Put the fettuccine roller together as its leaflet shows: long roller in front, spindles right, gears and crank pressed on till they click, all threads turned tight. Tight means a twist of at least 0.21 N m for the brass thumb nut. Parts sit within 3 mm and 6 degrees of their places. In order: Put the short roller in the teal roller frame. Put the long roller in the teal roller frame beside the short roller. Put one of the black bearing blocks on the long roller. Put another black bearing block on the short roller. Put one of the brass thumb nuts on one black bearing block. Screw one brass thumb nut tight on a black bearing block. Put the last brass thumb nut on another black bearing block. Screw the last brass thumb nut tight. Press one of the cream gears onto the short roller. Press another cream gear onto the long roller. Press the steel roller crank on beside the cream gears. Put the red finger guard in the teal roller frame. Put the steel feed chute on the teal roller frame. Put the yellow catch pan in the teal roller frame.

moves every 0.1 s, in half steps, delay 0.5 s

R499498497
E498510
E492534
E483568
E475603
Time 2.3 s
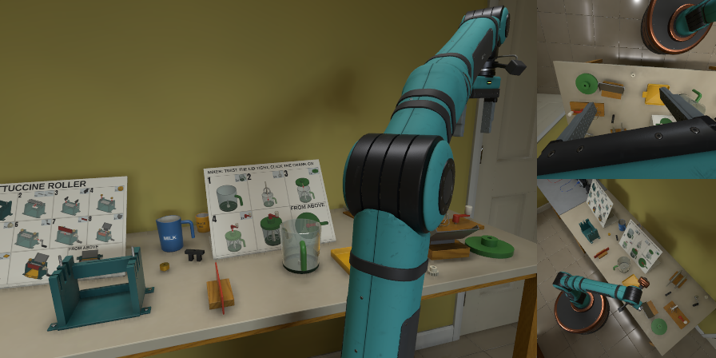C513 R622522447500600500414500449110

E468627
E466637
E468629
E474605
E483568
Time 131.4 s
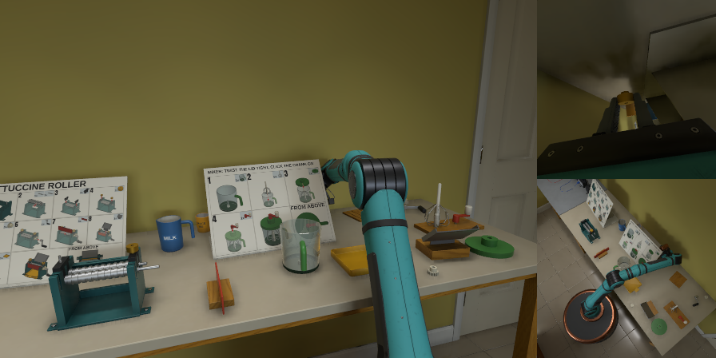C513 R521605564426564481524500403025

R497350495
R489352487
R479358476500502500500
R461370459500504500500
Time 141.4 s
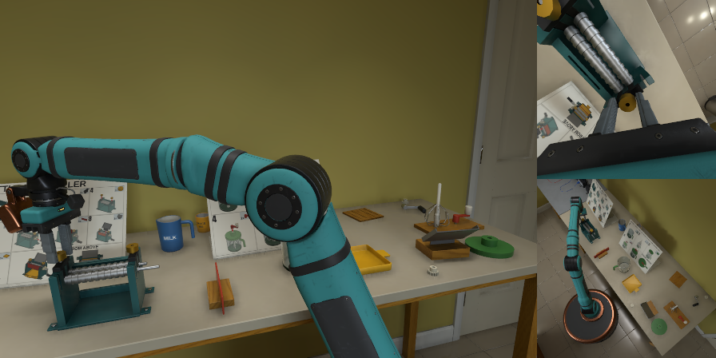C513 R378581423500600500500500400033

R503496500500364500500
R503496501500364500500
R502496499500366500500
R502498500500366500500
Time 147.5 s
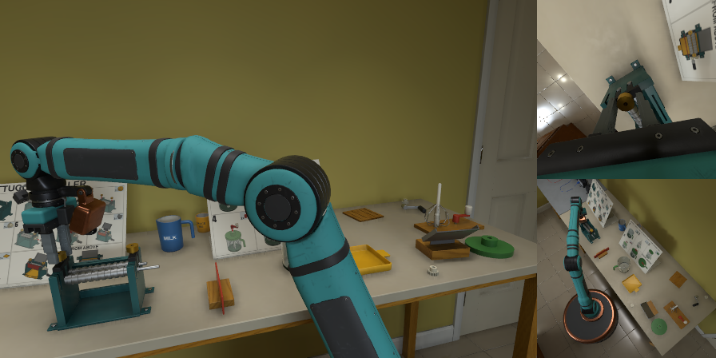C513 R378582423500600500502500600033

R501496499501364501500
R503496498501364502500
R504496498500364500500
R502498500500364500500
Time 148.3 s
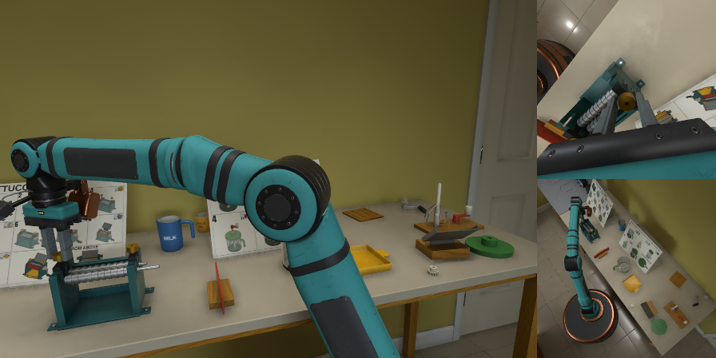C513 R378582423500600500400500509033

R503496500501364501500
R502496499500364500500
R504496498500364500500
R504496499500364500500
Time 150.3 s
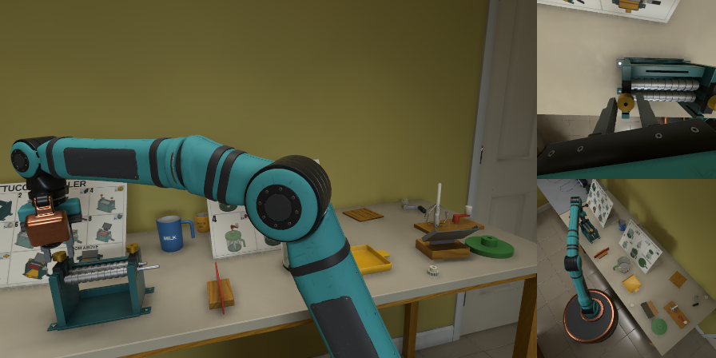C513 R378582423500600500580500560033

hold
hold
R504496501500508500500
R504496501500544500500
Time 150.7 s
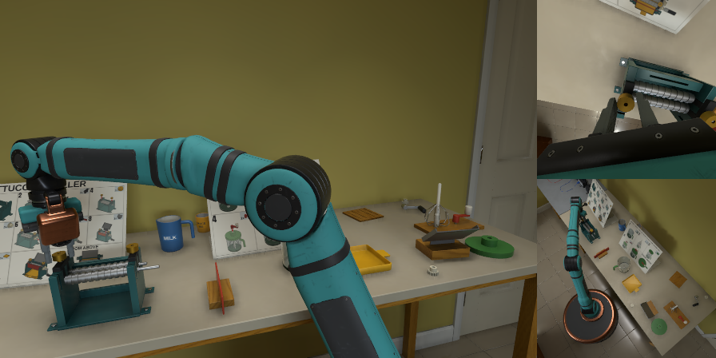C513 R378582423500600500576500565033

R504496501500586500500
R504496501500620500500
R504496500500634500500
R504496499500636500500
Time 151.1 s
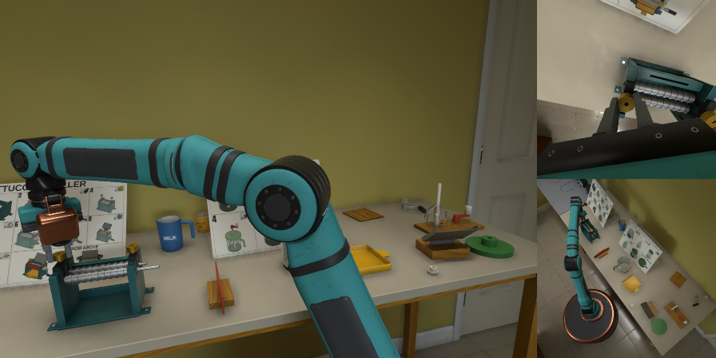C513 R378582423500600500576500565025

R504496501500636500500
R504496500500636500500
R504496501500638500500
R504496500500638500500
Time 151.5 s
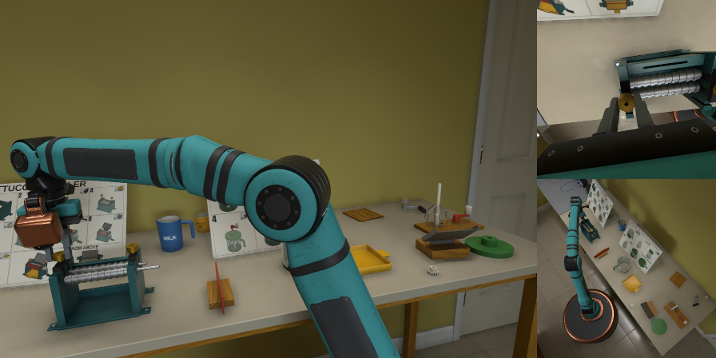C513 R378582423500600500597500524025

R506496501500638500500
R504496501500636500500
R504496500500636500500
R504496499500636500500
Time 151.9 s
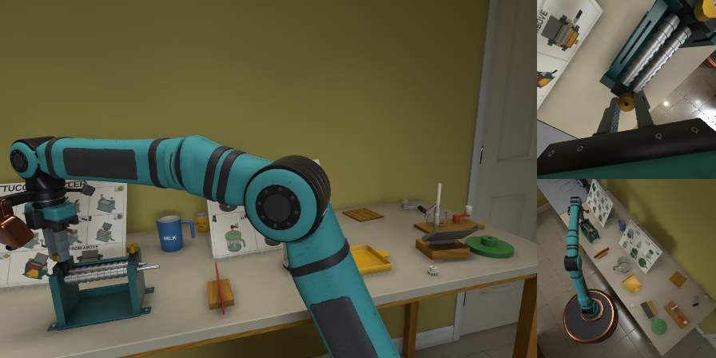C513 R378582423500600500580500440025

R504498501498638500500
R504496500498638500500
R504496501498638500500
R504496500500638500500
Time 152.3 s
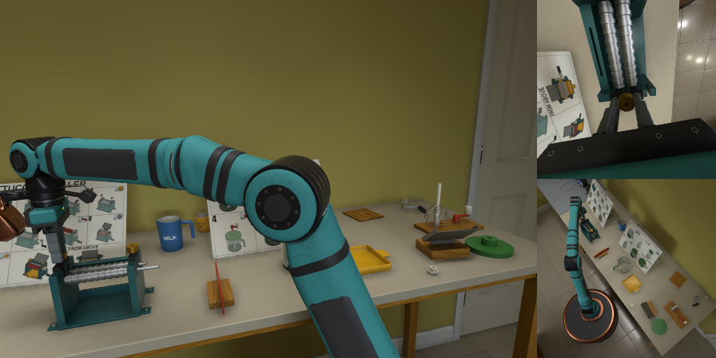C513 R378582423500600500515500401025

R506496501500636500500
R504496501500636500500
R504496500500636500500
R504496499500638500500
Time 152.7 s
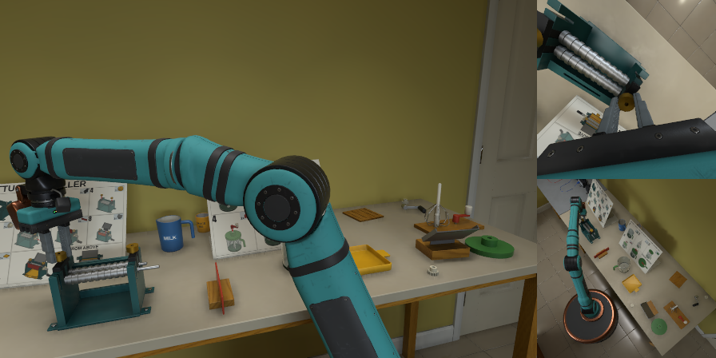C513 R378582423500600500448500414025

R504496501500638500500
R504496500500638500500
R504496501500636500500
R504496500500636500500
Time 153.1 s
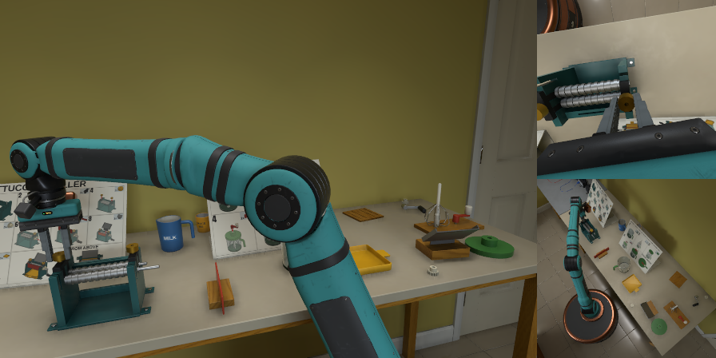C513 R378582423500600500401500485025

R506496501500636500500
R504496501500638500500
R504496500500630500500
R504496499500594500500
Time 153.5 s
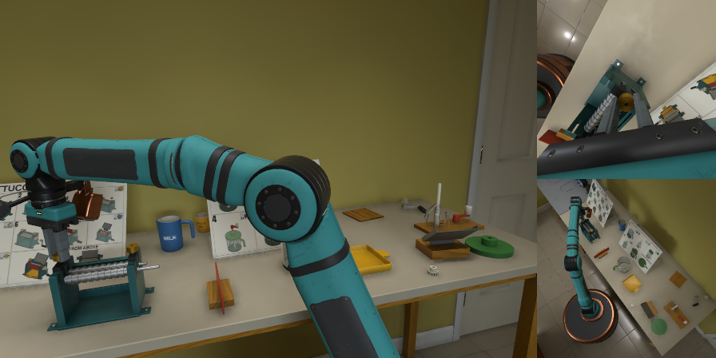C513 R378582423500600500414500552025

hold
R504496500500518500500
hold
hold
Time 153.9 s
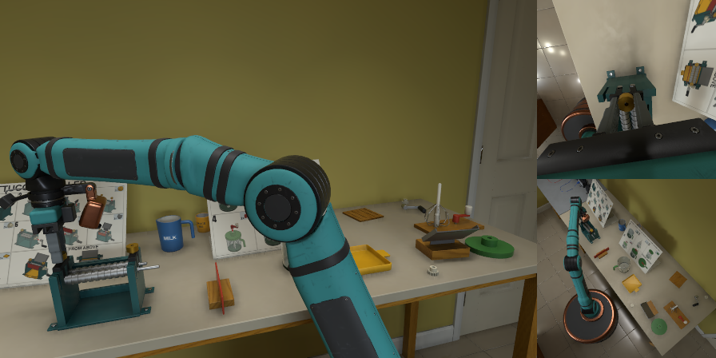C513 R378582423500600500476500597025

hold
R504496500500500500510
R504496500500500500508
hold
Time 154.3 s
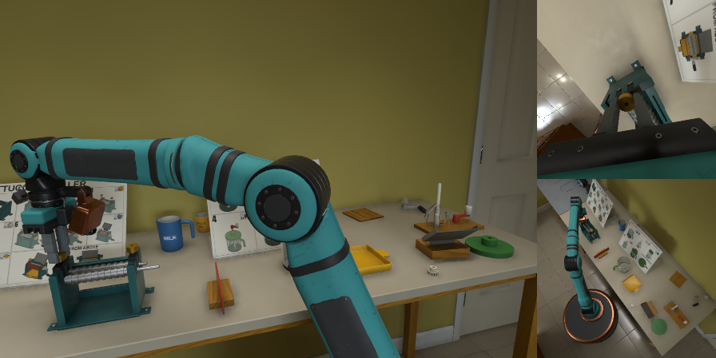C513 R378582423500600500507500600025

hold
R502498500
hold
R504498500500476500500
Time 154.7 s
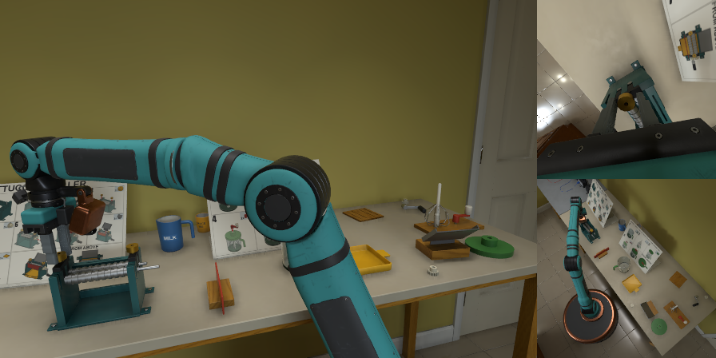C513 R378582423500600500507500600033

R504498500500436500500
R504498500500396500500
R502496500500372500500
R502496498500366500500
R503496499499364502500
R504498498499364502500
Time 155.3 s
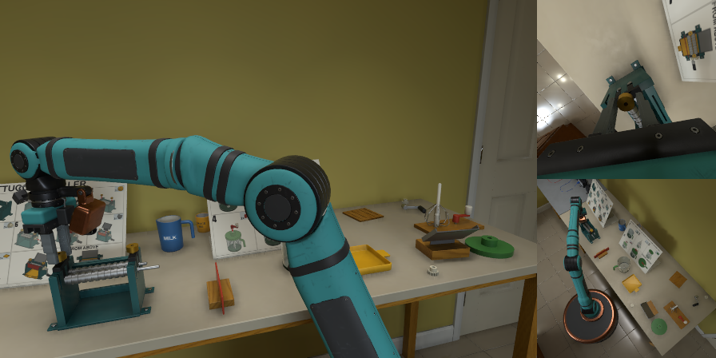C513 R378582423500600500501500600033

R503496500501364501500
R502496499501364502500
R502496499501366502500
R504498499500366500500
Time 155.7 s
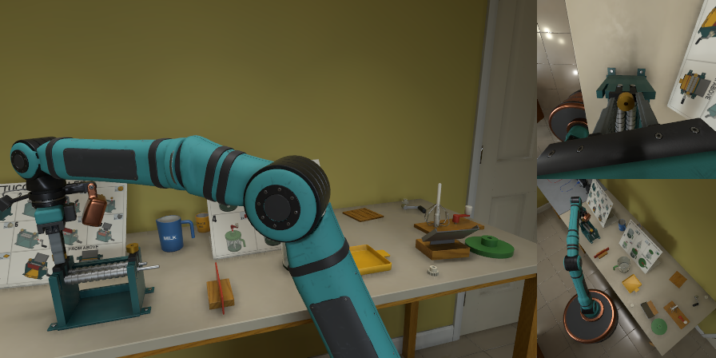C513 R378582423500600500436500577033

R504498500500366500500
R502496498502364500500
R503496499499364502500
R503496499499364502500
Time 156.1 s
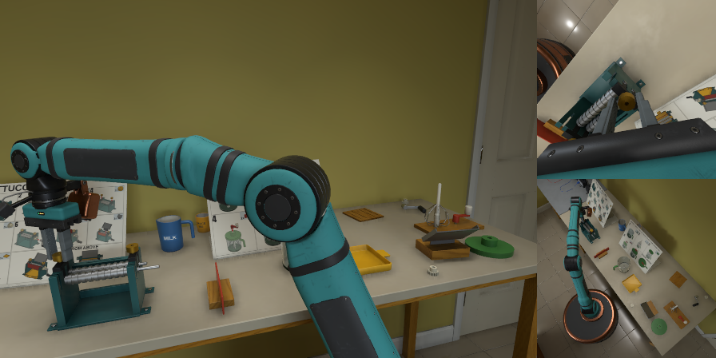C513 R378582423500600500402500518033

R503498500499364501500
R503498501501364502500
R504496499501364502500
R504496499500366502500
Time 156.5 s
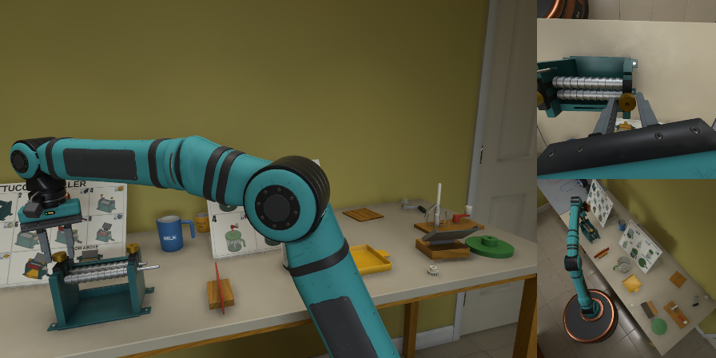C513 R378582423500600500423500436033

R504496498500366500500
R502496498500366500500
R503496499500364500500
R503496499500364500500
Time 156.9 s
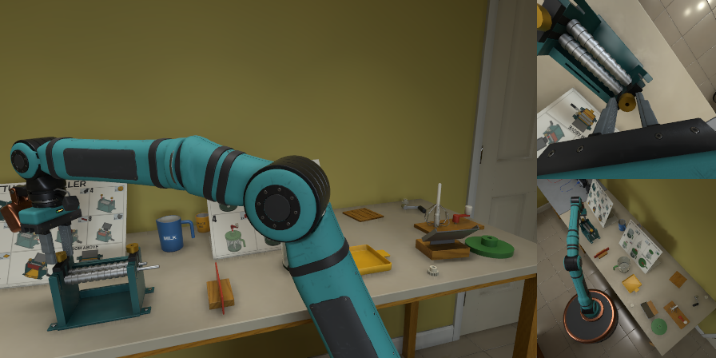C513 R378582423500600500482500402033

R503496500500364500500
R502498499500364500500
R502496499500364500500
R502498500500364500500
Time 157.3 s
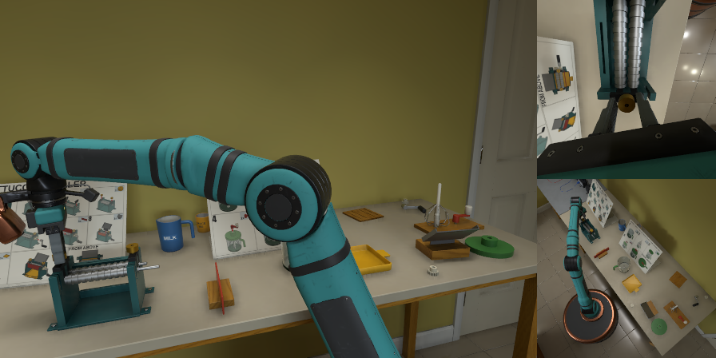C513 R379582423500600500556500417033

R502496500500366500500
R502496498500388500500
R503496499500430500500
hold
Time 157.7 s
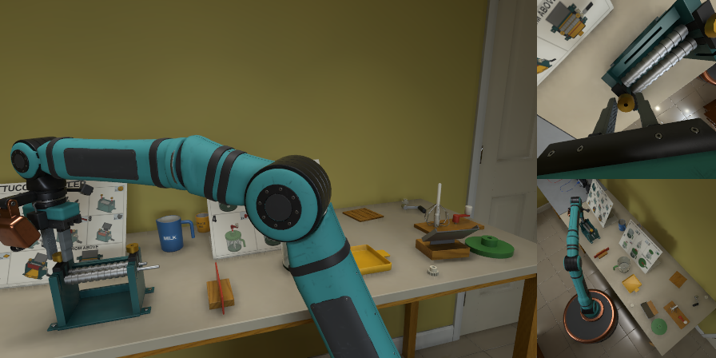C513 R378582423500600500598500482033

hold
hold
R503498500500500500467
hold
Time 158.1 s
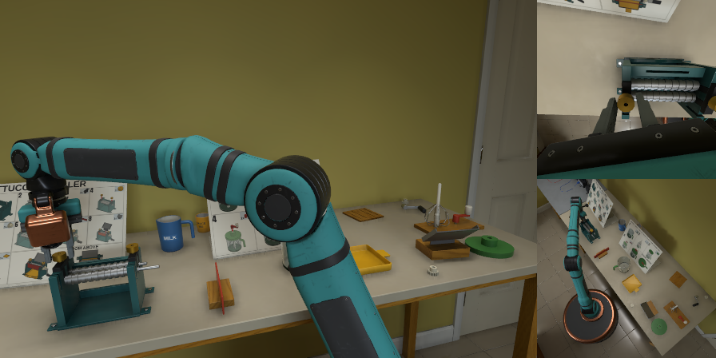C513 R378582423500600500584500555033

hold
hold
R504498501500508500500
R504498501500544500500
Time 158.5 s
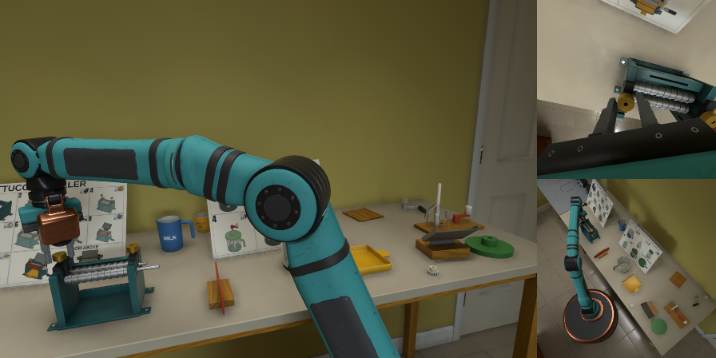C513 R378582423500600500575500566033

R504498501500586500500
R504498501500620500500
R504498500500634500500
R504498499500636500500
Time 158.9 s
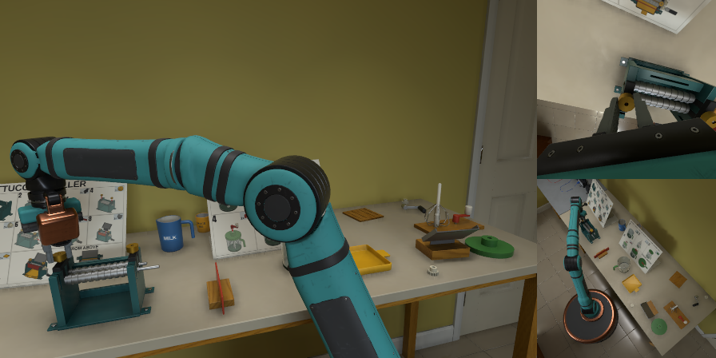C513 R378582423500600499575500566025

R504498501500638500500
R504498500500636500500
R504498501500638500500
R504498500500636500500
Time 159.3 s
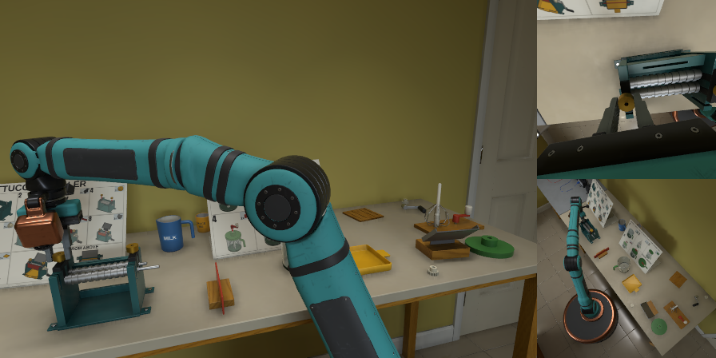C513 R378582423500600500599500515025

R506498501500638500500
R504498501499638499500
R504498500498638499500
R504498499498636499500
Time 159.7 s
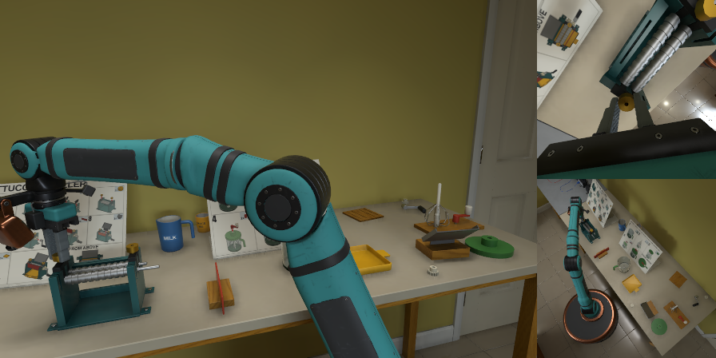C513 R378582423500600500580500441025

R504498501500636500500
R504498500500636500500
R504498501500638500500
R504498500500638500500
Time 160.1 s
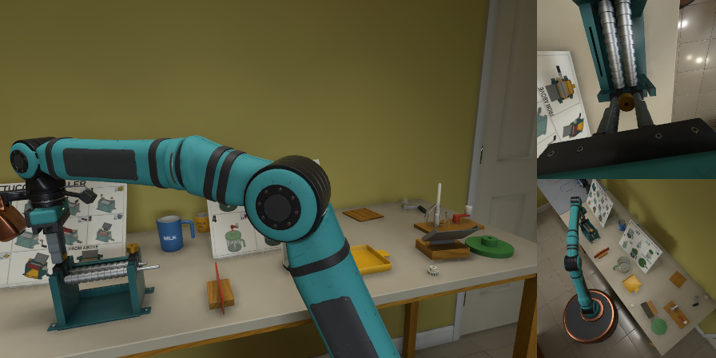C513 R378582423500600500514500401025

R506498501500638500500
R504498501500638500500
R504498500498638499500
R504498499498636499500
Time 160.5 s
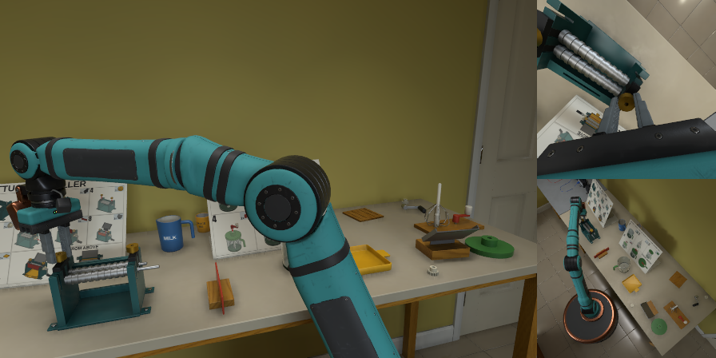C513 R378582423500600500449500414025

R504498501498636500500
R504498500500636500500
R504498501500638500500
R504498500500638500500
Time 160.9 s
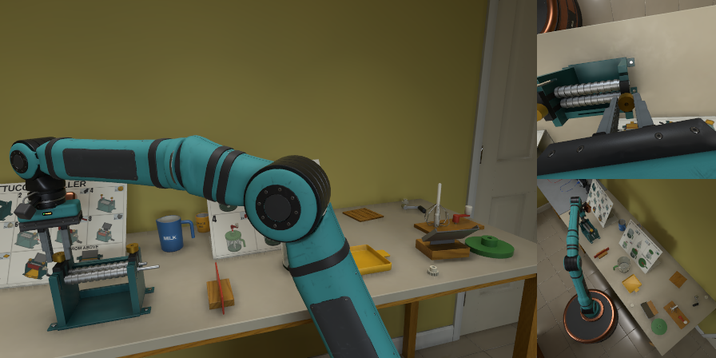C513 R378582423500600500401500486025

R504498499500638500500
R504498501500636500500
R504498500500630500500
R504498499500594500500
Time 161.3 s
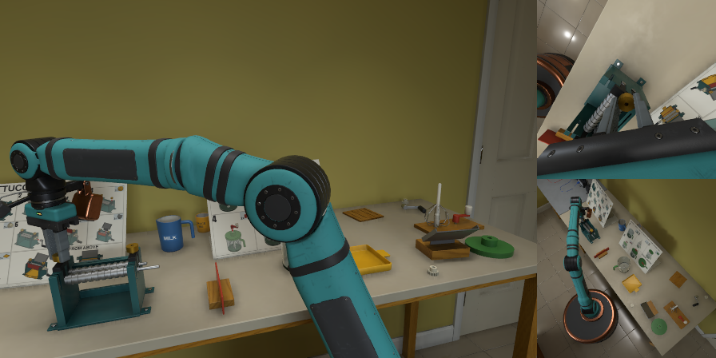C513 R378582423500600500414500551025

hold
hold
hold
R504498500500502500500
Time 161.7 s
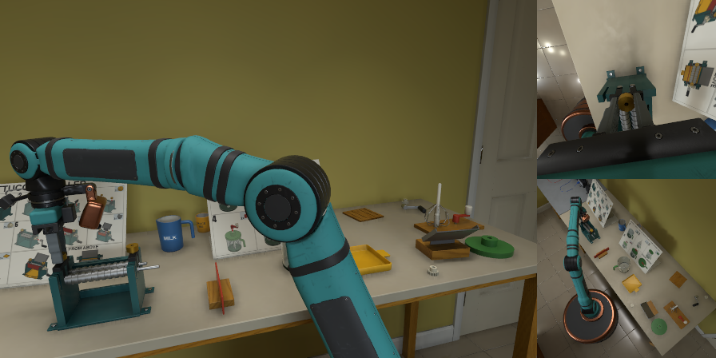C513 R378582423500600500484500599025

hold
hold
R504498500500500500510
R504498500500500500508
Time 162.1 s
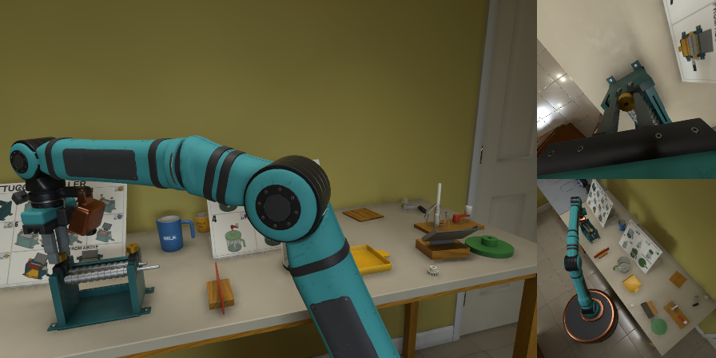C513 R378582423500600500507500600025

hold
R504496500
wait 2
R502496500500478500500
R502496500500436500500
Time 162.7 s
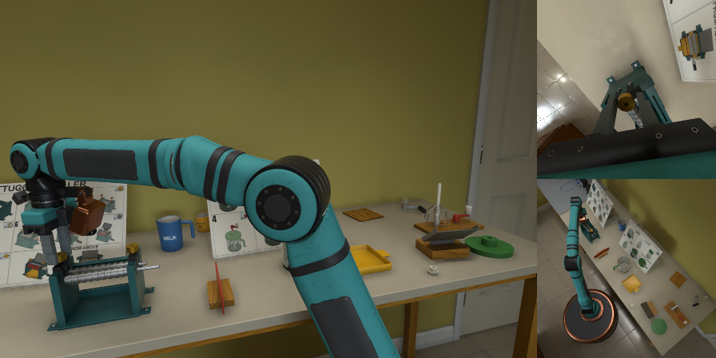C513 R378582423500600500507500600033

R502496500500396500500
R502498498500372500500
R502498498500366502500
R503498499499364502500
R503496499500364500500
R504496499501364501500
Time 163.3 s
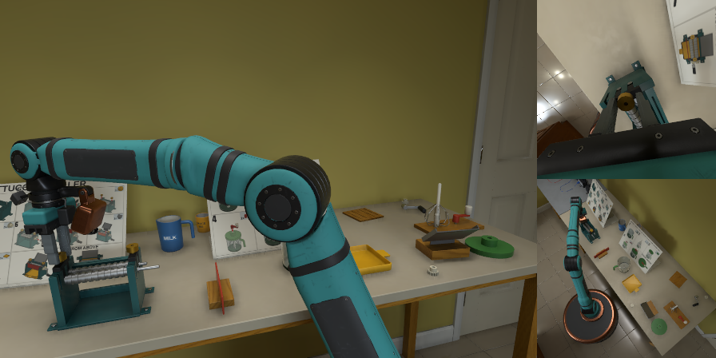C513 R378582423500600500496500600033

R503496498501364502500
R504496499501364502500
R504496499500364500500
R502496500500364500500
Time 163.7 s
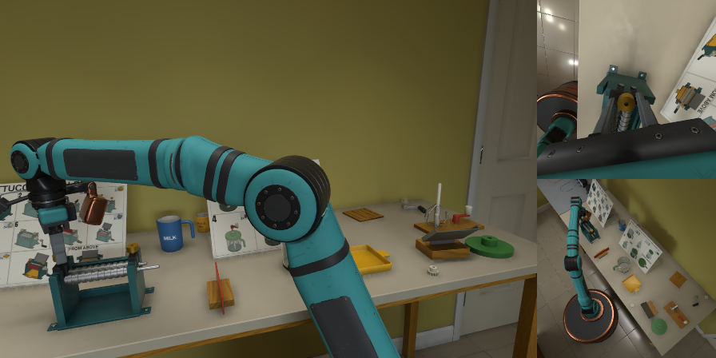C513 R378582423500600499429500570033

R502498500500366500500
R502498501499366502500
R503498499501366503500
R504496499500364503500
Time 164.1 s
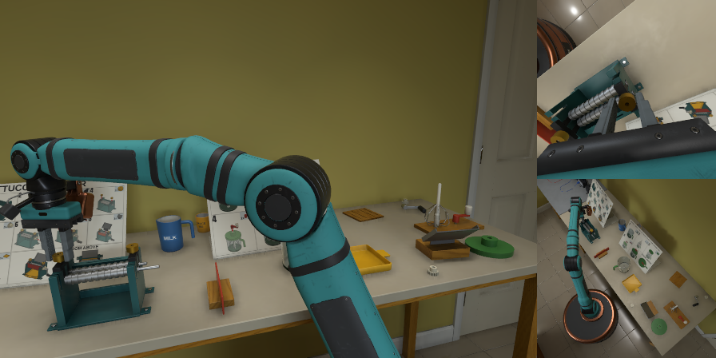C513 R378582423500600500401500489033

R503496498501364502500
R504496499500364500500
R502496500500364500500
R502496500500364500500
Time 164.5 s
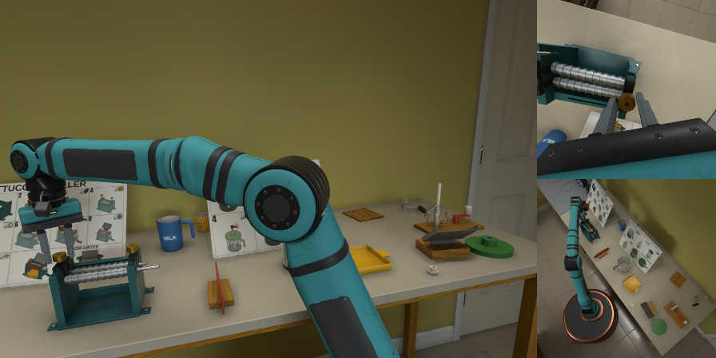C513 R378582423500600500437500422033

R502496500500366500500
R503496499500366500500
R503498499500366500500
R503498500500364500500
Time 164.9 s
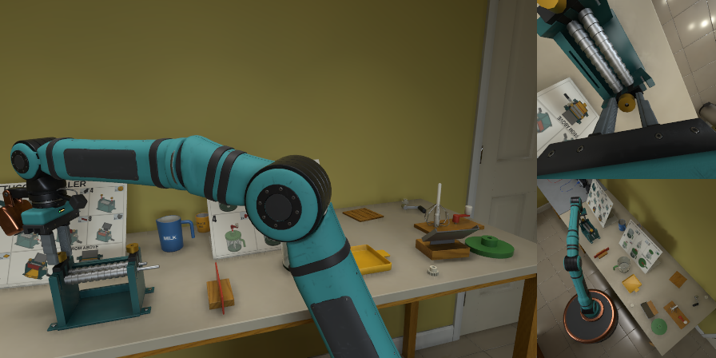C513 R378582423500600500501500400033

R504498499500364500500
R504496499500364500500
R504496499500364500500
R502496500500364500500
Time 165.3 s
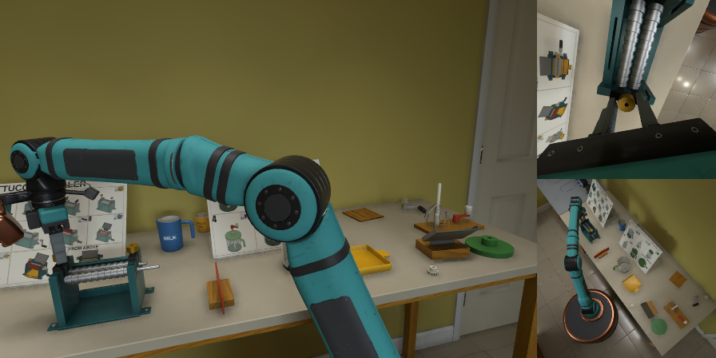C513 R378582423500600500578500437033

R502496500500388500500
R503496499500430500500
hold
hold
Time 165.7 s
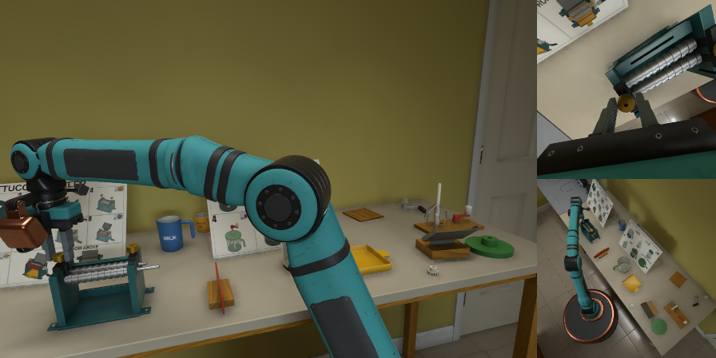C513 R378582423500600500600500501033

hold
hold
R503498500500500500467
hold
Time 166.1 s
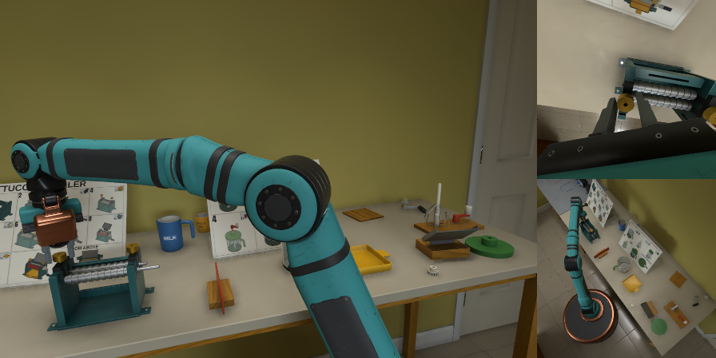C513 R378582423500600500577500563033

hold
hold
R504498501500524500500
R504498501500566500500
R504498501500606500500
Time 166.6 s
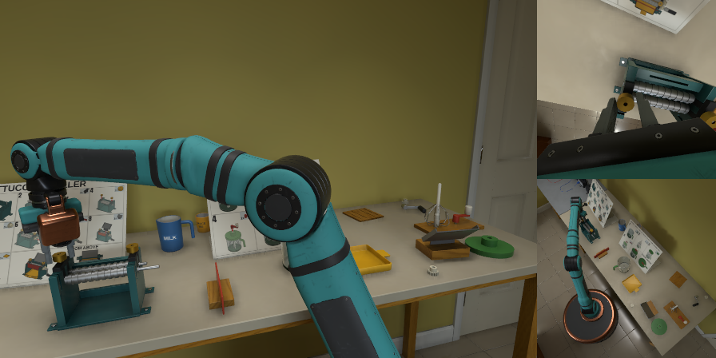C513 R378582423500600500575500566025

R504498501500628500500
R504498502500636500500
R504498501500638500500
R504498500500638500500
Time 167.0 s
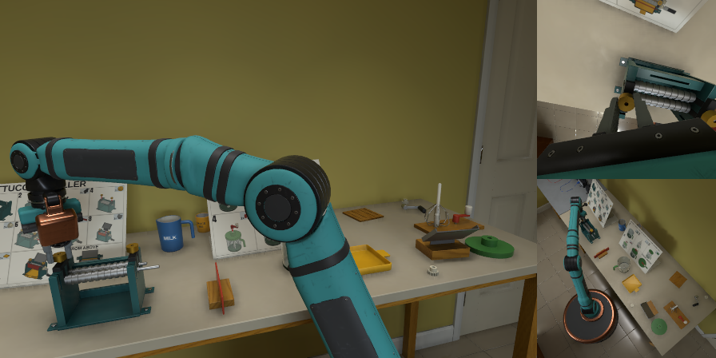C513 R378582423500600500582500557025

R504498501500636500500
R504498501500636500500
R505498501500636500500
R506498500500638500500
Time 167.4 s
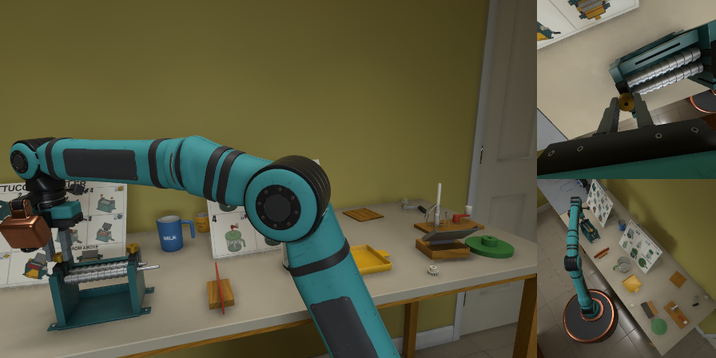C513 R378582423500600500600500495025

R504498501500638500500
R506498501498638499500
R506498501498638500500
R506498500498638500500
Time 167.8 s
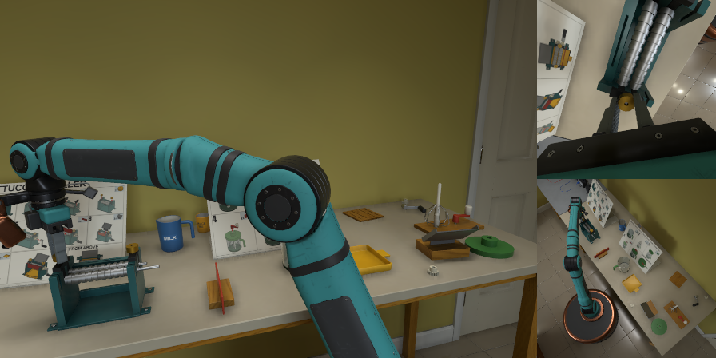C513 R378582423500600500567500426025

R506498501500638500500
R504498501500636500500
R504498500500636500500
R506498500500636500500
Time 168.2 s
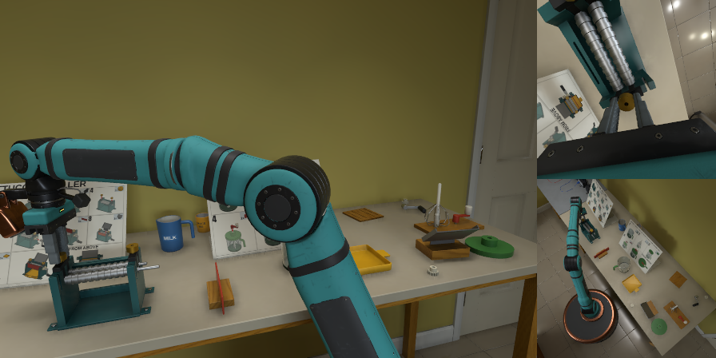C513 R378582423500600500495500400025

R506498499500638500500
R504498500500638500500
R504498499498638500500
R504498500498638500500
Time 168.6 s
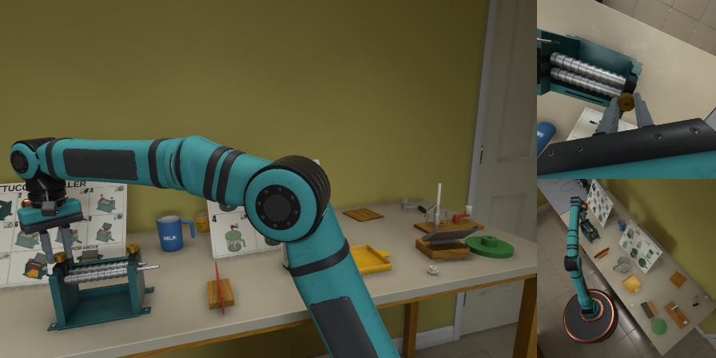C513 R378582423500600500420500440025

R504498499498638500500
R504498501500636500500
R504498500500636500500
R504498499500636500500
